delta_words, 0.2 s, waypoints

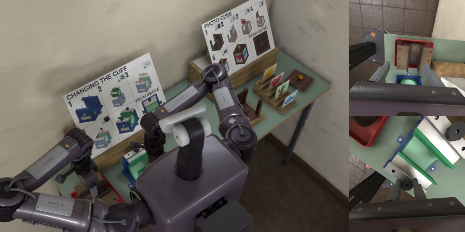R -49 1429 899, 0 100 0, 11 0 99, 28. L -290 1311 752, 0 100 0, -63 0 78, 80. Base. Camera 1572, 2 77 64, 100 -2 0

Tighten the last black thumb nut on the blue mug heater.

R left 1 down 1 cw 24 open 15 L right 0 B500500500
